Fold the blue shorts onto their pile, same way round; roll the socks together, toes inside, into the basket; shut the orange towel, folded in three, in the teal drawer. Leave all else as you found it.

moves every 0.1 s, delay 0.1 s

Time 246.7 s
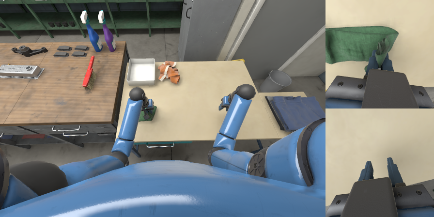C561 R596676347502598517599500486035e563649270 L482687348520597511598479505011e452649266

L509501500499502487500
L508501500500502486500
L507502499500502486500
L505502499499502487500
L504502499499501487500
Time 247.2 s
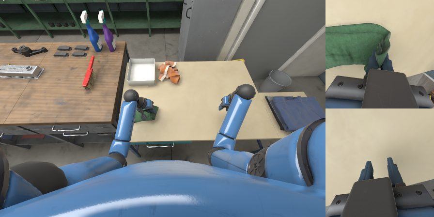C561 R596676347502598517599500486035e563649270 L487688348544589508589455502011e450649265

L502502499499501486500
L500503499499500486500
L499503500500500487500
L498503500500500487500
L496503500499500487500
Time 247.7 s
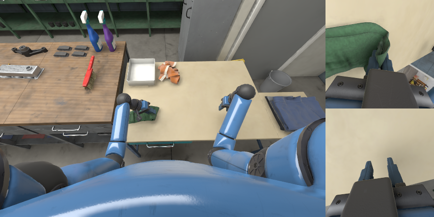C561 R596676347502598517599500486035e563649270 L487689347565575507575434502011e447650264

L495502499499500488500
L495502499500500489500
L496502499500500492500
L496501500499500495500
hold
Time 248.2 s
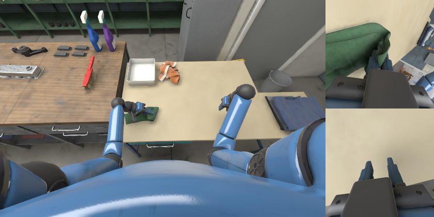C561 R596676347502598517599500486035e563649270 L485691347579562506561421503011e445650264

L500500500500500499500
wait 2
L500499499500500499507
L501498500500500500510
L501498500500500500506
L502498500500500500515
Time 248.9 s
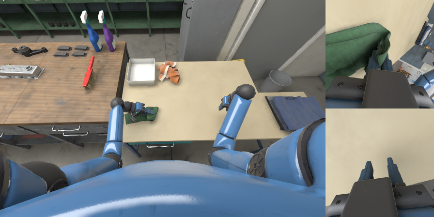C561 R596676347502598517599500486035e563649270 L485691347579561505560420503011e445650264

hold
L501498500
L498496499
L494494499
L490493499
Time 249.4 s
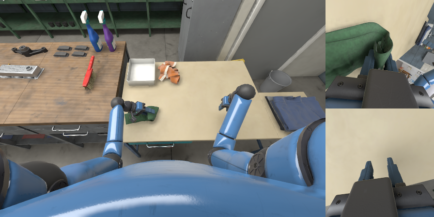C561 R596676347502598517599500486035e563649270 L485689347579561505561420503026e445650264

L487491499
L485489499
L485488499
L487489499
L489490499500500500503
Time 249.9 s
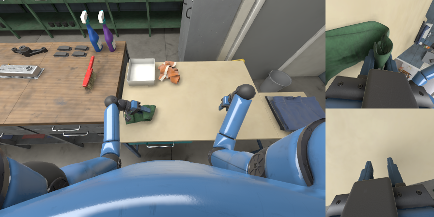C561 R596676347502598517599500486035e563649270 L478684347579561506560420503026e443650264

L493492500500499502500
L496494500501499505509
L498495500502498509500
L498496501502496512506
L498496502502496514500
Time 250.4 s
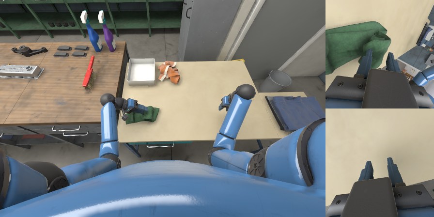C561 R596676347502598517599500486035e563649270 L474680346574566508566425503035e443650263

L498497501502496514506
L498498501502496514500
L498498501503496514506
L498498502503496514500
L498499501502496515504
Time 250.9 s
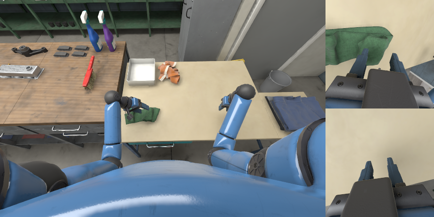C561 R596676347502598517599500486035e563649270 L473679347553583517584445506053e446650260

L499500501500497515500
L500501500499498514503
L502502500498500514500
L504502501497500515503
L506502501497500515500
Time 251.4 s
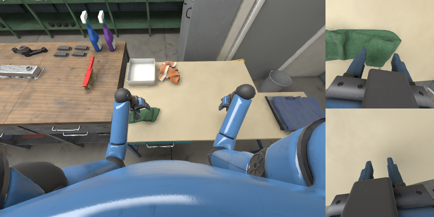C561 R596676347502598517599500486035e563649270 L473679348527594519595471510060e448650262

L508502500497501515504
L510503500497501514500
L511503501497500514500
L511503501497500513500
L510502501498500511503
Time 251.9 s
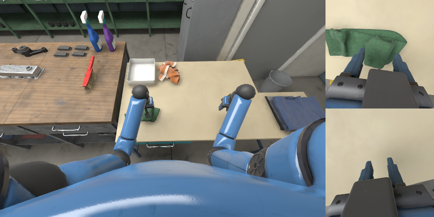C561 R596676347502598517599500486035e563649270 L478681348499599513599499510067e454648269

L508502500498500509500
L505501501499500506500
L502501500
hold
hold
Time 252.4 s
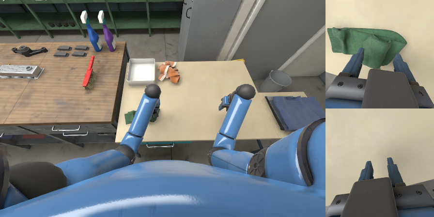C561 R596676347502598517599500486035e563649270 L481682349485598511599514510070e459647272

hold
L502500500499502500500
L504500500498504501503
L507501500497505502500
L508503500496507502504
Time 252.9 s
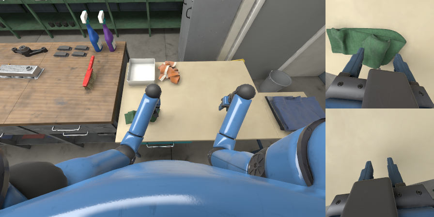C561 R596676347502598517599500486035e563649270 L482682349485598510599514507070e459646273

L508505500496509502500
L508507500496510502505
L506509500495510502500
L503510500495509502500
L502512500497506501500
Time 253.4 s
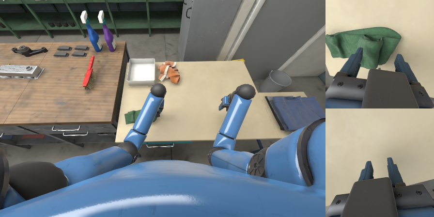C561 R596676347502598517599500486035e563649270 L486685349482598504598519489076e462645276

L501514500
L500516499
L499516499
L500512500
L500508500
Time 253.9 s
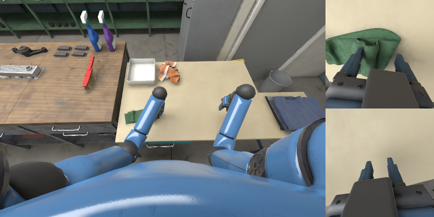C561 R596676347502598517599500486035e563649270 L487693349481598503597519484076e462645276

L500505500
hold
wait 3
L500500500
L500501500
hold
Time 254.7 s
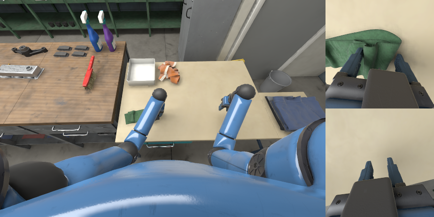C561 R596676347502598517599500486035e563649270 L487696349481598503597519484076e462645276

L500501500
hold
L499501500500500500493
L498500500500500501500
L497500500501500501485
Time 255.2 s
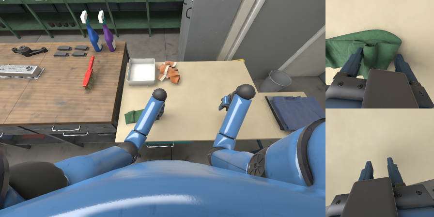C561 R596676347502598517599500486035e563649270 L487696349481598503597519484076e462645276

L496500501501500501500
L496500501500500502490
L497501500500500502490
L498501500500500501492
L497501500500500501500
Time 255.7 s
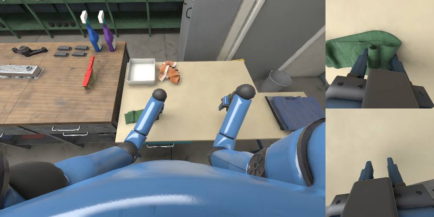C561 R596676347502598517599500486035e563649270 L485697349478598503596522484051e462645276

L497501500500499501493
L497501500501499501500
L497501501501500502490
L496501500
L497501500500500501494
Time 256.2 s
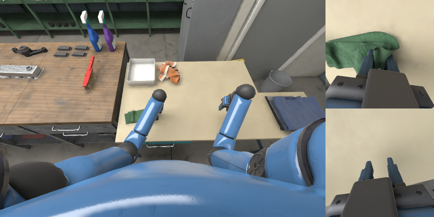C561 R596676347502598517599500486035e563649270 L483697349476597504596525485027e462645275

L497501500500500501500
L497502500500500501490
L496502500500500501490
L496501500500500501493
L496501500500500502500
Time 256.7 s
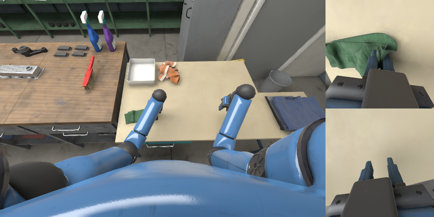C561 R596676347502598517599500486035e563649270 L482697350474596505595527485014e462645275

L497502500500500502494
L497502500500500501494
L497501500500500501495
hold
L499502500
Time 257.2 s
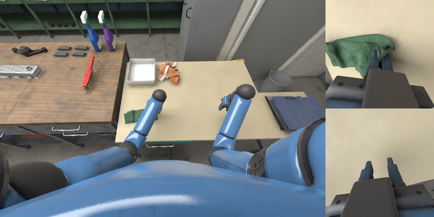C561 R596676347502598517599500486035e563649270 L480697350471596505594529485011e462645276

hold
hold
L499502500
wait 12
L499500500500500498500
L499499500500499496500
L498497500500499493500
L498495499500499491500
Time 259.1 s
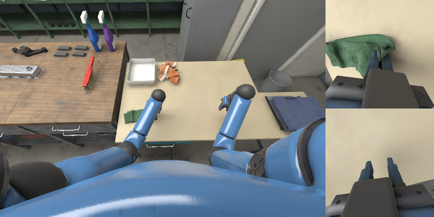C561 R596676347502598517599500486035e563649270 L480696350474596505595527485011e461645275

L498492499500499489500
L497491500501498488500
L497492500501498488500
L497492500500499488500
L497493500500499488500
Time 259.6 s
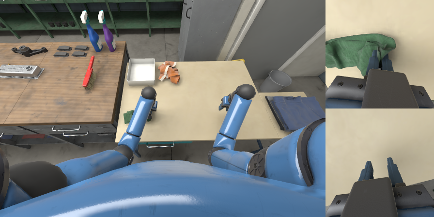C561 R596676347502598517599500486035e563649270 L479693350494600505599507488011e456647272

L496494500500498487500
L496495500500497487500
L496495500501497488500
L495496500501497488500
L494497500500497488500
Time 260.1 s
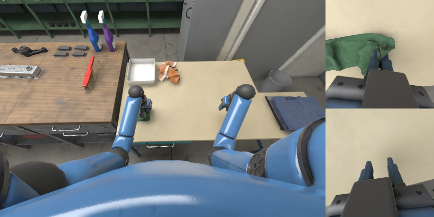C561 R596676347502598517599500486035e563649270 L477689350517598506598484492011e451648270

L494497500500497488500
L493497499500496488500
L492497499500496488500
L492497500500497488500
L493497500500497488500
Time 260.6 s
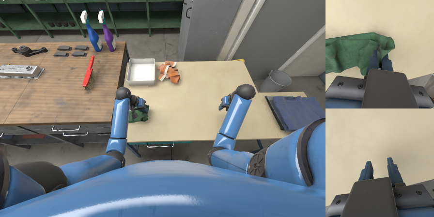C561 R596676347502598517599500486035e563649270 L473688349538592508592462498010e447649266

L493498500500496488500
L493499499500496488500
L493500499500497488500
L494501499500498488500
L494502499499498487500
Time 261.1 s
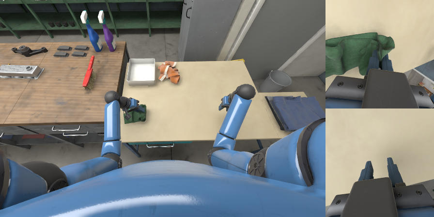C561 R596676347502598517599500486035e563649270 L469687349558581511581442504010e444650264

L493504499499498487500
L493505499500498488500
L495505498500499489500
L496505498499499491500
L496504499499499493500
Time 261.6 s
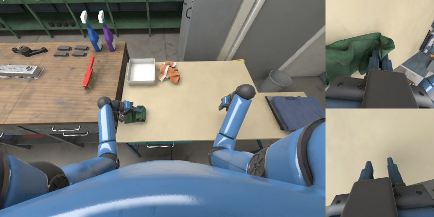C561 R596676347502598517599500486035e563649270 L466689349575566512565425507010e441650264

L497502499500499495500
hold
hold
hold
hold
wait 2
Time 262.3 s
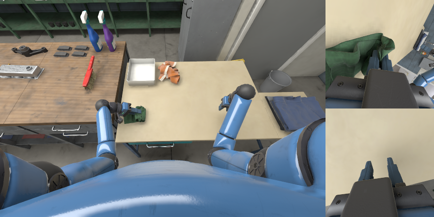C561 R596676347502598517599500486035e563649270 L464690349579560513560420508010e440649264

L500500500
hold
L500500500
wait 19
L500496499
L500492498500499501500
L500489496500499502500
L500486496500499503500
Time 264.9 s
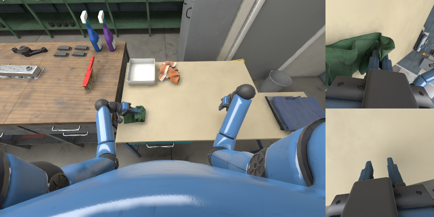C561 R596676347502598517599500486035e563649270 L464688348578561513561421508010e441650264

L499485496501499503500
L498487496501498504500
L497492496500498504500
L496496497500499503500
L492499498500500502500
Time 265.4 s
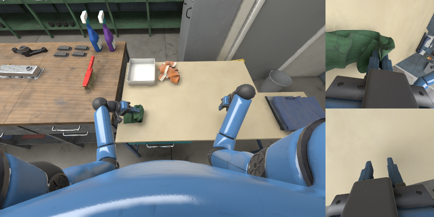C561 R596676347502598517599500486035e563649270 L463682346573567516566426509010e442650260

L488500498500500502500
L489501499
L492501500500500501500
L495500500
hold
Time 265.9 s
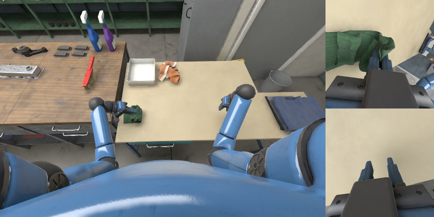C561 R596676347502598517599500486035e563649270 L458682345571569516568428509010e441650260

L500500500
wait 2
L498500499499500501500
L496501499
L494503499499500502500
L492505498499500502500
